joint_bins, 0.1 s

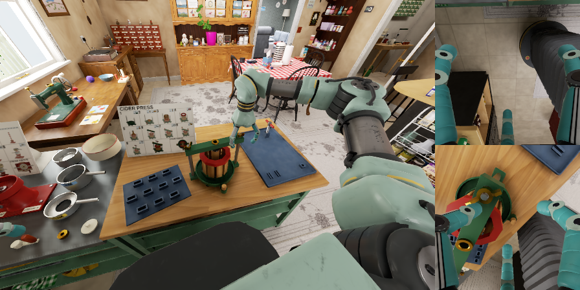R joints 101 51 -100 96 -116 105 14, 513 -286 257, 0 0 -100, -100 4 0, 88, tips 0 -48 146, 46 27 146, -46 27 147. L joints 102 78 -68 132 -126 149 -70, 292 383 364, 0 0 -100, 36 -93 0, 142, tips 0 82 147, 71 -41 147, -71 -41 147. Torso joints 428. Base. Head -22 43. Camera 102 -8 671, 68 -28 -68, -37 -93 2

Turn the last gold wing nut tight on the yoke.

128 130 127 127 127 126 124 164 128 128 128 128 128 128 128 128 128 128 128 128 128 128 128 128 255 128 128 128 128 128 128 128 128 128 128 128 128 128 128 128
